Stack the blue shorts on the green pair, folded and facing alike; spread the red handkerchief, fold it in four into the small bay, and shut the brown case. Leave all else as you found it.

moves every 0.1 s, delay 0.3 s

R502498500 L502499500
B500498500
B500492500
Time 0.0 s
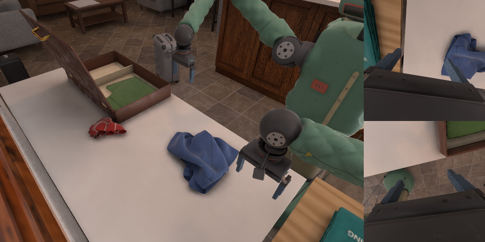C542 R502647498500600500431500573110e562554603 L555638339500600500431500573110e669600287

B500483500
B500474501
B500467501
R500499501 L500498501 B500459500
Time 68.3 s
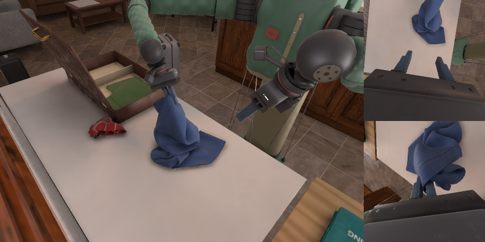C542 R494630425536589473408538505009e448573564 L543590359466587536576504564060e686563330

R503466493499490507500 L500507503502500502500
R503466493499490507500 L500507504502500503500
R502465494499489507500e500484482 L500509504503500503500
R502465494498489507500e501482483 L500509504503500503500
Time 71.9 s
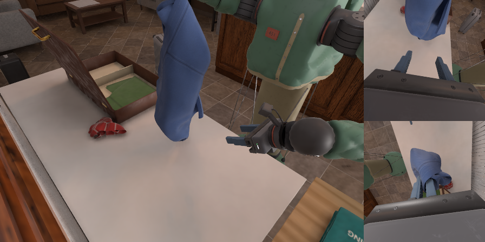C542 R499540413514598485427500431009e456529536 L541617368443557560572500569060e699586333

hold
hold
hold
hold
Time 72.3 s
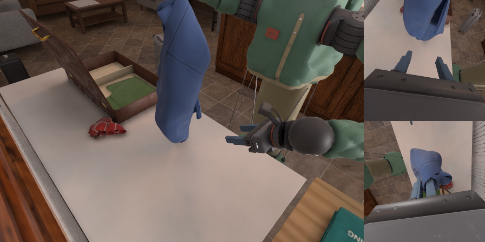C542 R499540414514598485427500431009e456529536 L541617368443557560573500569060e699586333

hold
hold
hold
hold
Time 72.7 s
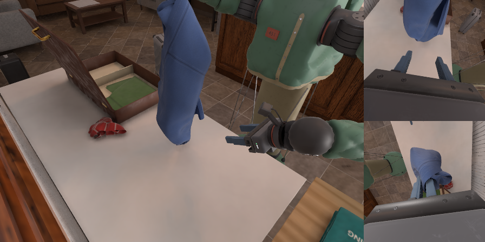C542 R499540414514598485427500431009e456529536 L541617368443557560572500569060e699586333

hold
hold
hold
hold
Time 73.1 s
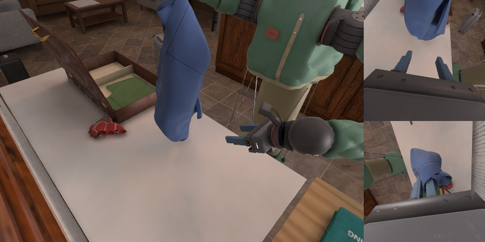C542 R499540414514598485427500431009e456529536 L541617368443557560572500569060e699586333

hold
hold
hold
hold
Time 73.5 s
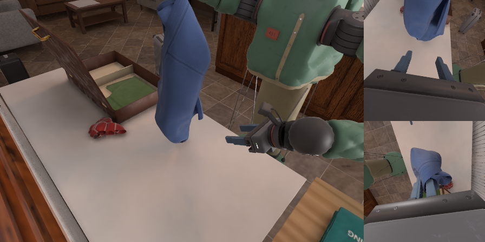C542 R499540414514598485427500431009e456529536 L541617368443557560572500569060e699586333

hold
hold
hold
hold
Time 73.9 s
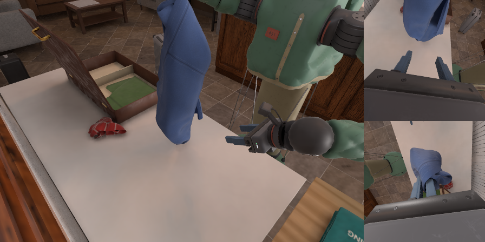C542 R499540414514598485427500431009e456529536 L541617368443557560572500569060e699586333

hold
hold
hold
hold
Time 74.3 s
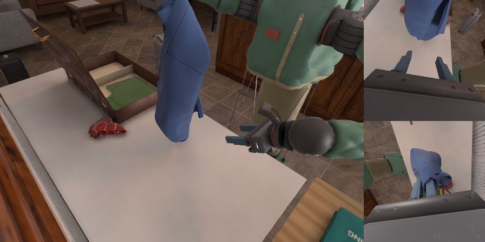C542 R499540414514598485427500431009e456529536 L541617368443557560572500569060e699586333

hold
hold
hold
hold
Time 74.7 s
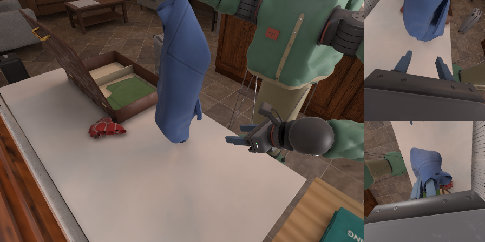C542 R499540414514598485427500431009e456529536 L541617368443557560572500569060e699586333

hold
hold
hold
hold
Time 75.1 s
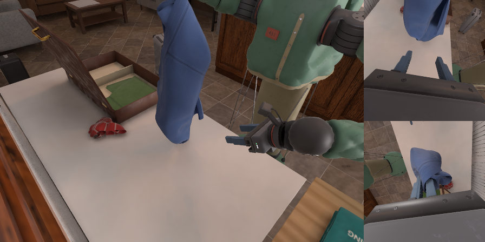C542 R499540414514598485427500431009e456529536 L541617368443557560572500569060e699586333

hold
R499498502499494502500 L499498502501500501500
R497499502499487503500e500504492 L498498502
R497500502499484503500 L498498502502500502500e493503499
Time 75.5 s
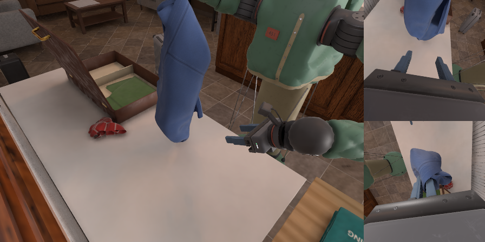C542 R499540414514598485427500431009e456529536 L541617368443557560572500569060e699586333

R498501502499484503500 L498497502502500502500
R500501502499484504500 L498497502502500502500
R500502502499484504500 L498499502502500502500
R500501501499484503500 L498498501502500502500
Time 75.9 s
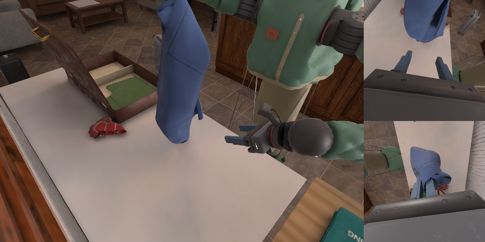C542 R498541413513598486440497420009e456529535 L540617369442554561573500569060e699586333

R499502502499484503500 L498498502502500502500
R499501502499484503500 L498497502502500502500
R499501502500484503500 L498498502502500502500
R500501502500484503500e500506491 L498498502502500502500
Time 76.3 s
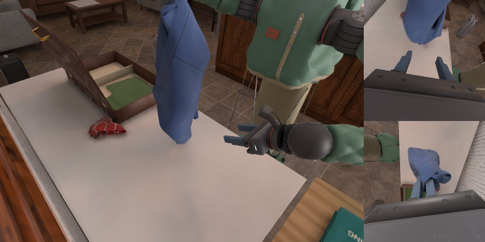C542 R498542413511599488461493408009e456532533 L539617369441551562573500569060e698588333

R500501502500484503500 L498498502502500502500
R499501502499485502500 L498497502502500502500
R499501502499484502500 L498497502502500502500
R499501502500484502500e500505491 L497498502502500502500
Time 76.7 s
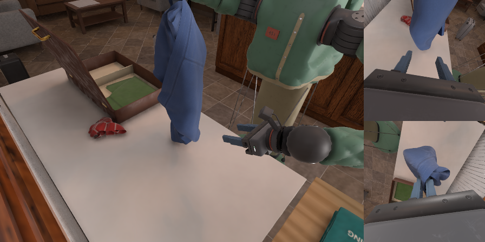C542 R497544413509599490484492402009e456534531 L538617369440547564573500569060e698590333

R500501502500484503500 L497498502501500502500
R500501502500484503500e502497495 L498498502502500502500
R500501502500484502490e503491499 L499498502502500502500
R499500502500484502500 L499498502502500502500
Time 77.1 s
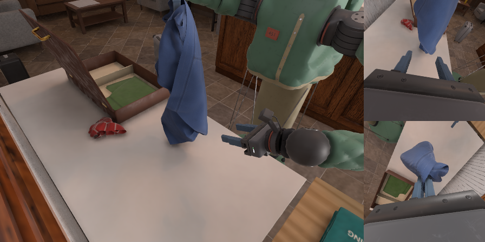C542 R497545413508599492507491401005e455535530 L537616369438544565573500569060e698592333

R499501502500484502500 L498497502502500502500
R499502502500484502500e499506492 L497498502502500502500
R499501501500483502500 L497498502502500502500
R500501501500483502500e502497495 L498498502502499502500
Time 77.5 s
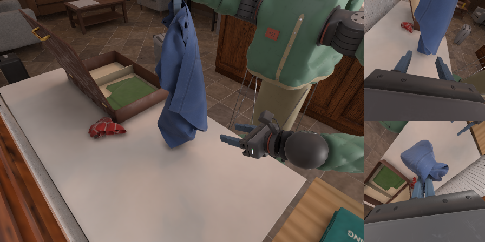C542 R497546413506600494530492405004e456533530 L536616369437540567573500569060e698594333

R500501502500484502500e504490498 L498497502502499502500
R500500503500484502500 L499497502502500502500
R500500502500484501500 L499497502
R499502501501483501500e499507490 L498499501502500502500
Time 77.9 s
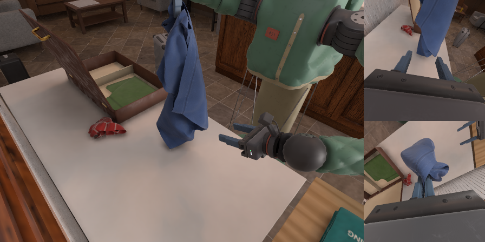C542 R496548413504600495552494415004e457531531 L535616369436536567572500569060e698596334

R498502501501484501500 L496498501502500502500
R499501502501484502500e502496495 L497498502502500502500
R500501502501483502500e504490497 L498497503502500502500
R501499502501484501500 L499497503502500502500
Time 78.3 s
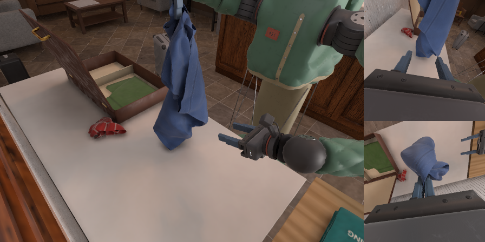C542 R496549413503600497572496431004e457531530 L534615369435532569572500569060e697597334

R500501502501484501500e501502492 L499497502502500502500
R499501502501484501500 L498498501502500502500
R499501502501484501500 L497498501502500502500e492504499
Le493503499
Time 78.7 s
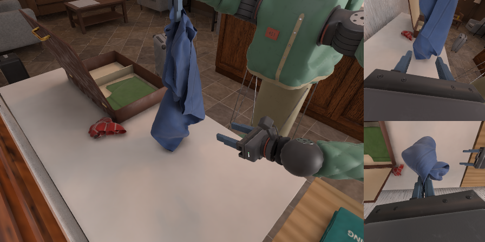C542 R496550413501600499585498447004e458528530 L534615369434529569572500569060e697599334

R500499502500496500500 L500498502
hold
hold
hold
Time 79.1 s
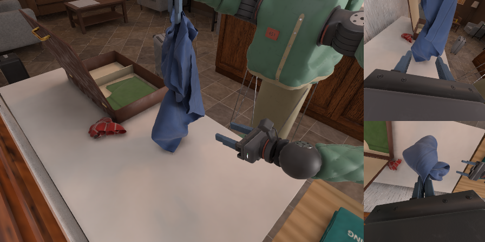C542 R495552413500600500593500462004e457530529 L533615369433526570572500569060e696600334

hold
hold
hold
hold
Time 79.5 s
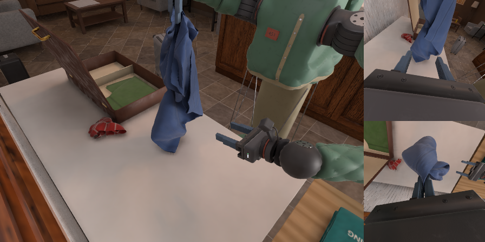C542 R495551413500600500593500463004e457530529 L533615369433526570572500569060e696600334

hold
hold
hold
hold
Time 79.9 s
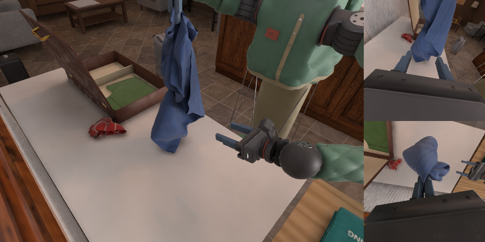C542 R495552413500600500593500463004e457530529 L533615369433526570572500569060e696600334

hold
hold
hold
hold
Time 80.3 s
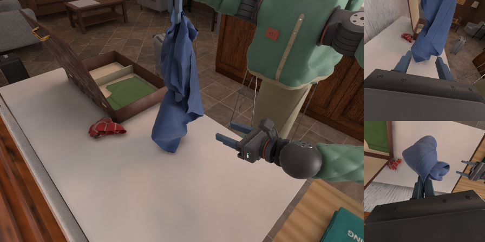C542 R495551413500600500593500463004e457530529 L533615369433526570572500569060e696600334

hold
hold
hold
hold
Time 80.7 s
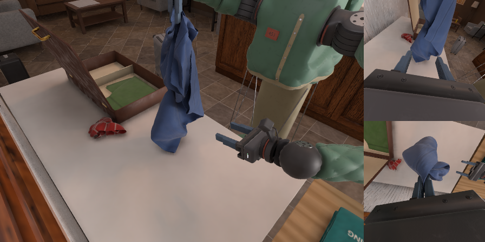C542 R495551413500600500593500463004e457530529 L533615369433526570572500569060e696600334

hold
hold
hold
hold
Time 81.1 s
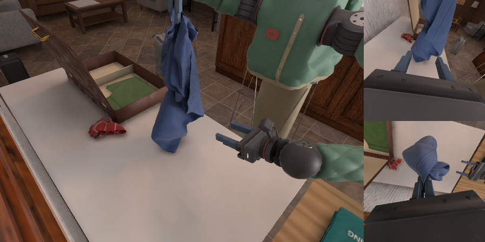C542 R495551413500600500593500463004e457530529 L533615369433526570572500569060e696600334

hold
hold
hold
L488500501499508499500
